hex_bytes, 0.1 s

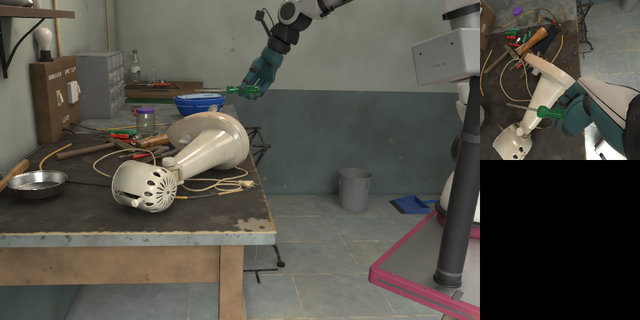R 14 172 1180, -62 65 -44, 9 62 78, 12, tips 15 34 123, 21 64 125, 4 58 124, -12 53 120. Camera 457, 1 30 95, 100 -3 0

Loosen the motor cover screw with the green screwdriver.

800800800800800800FFB800800800800800800800800800800800800
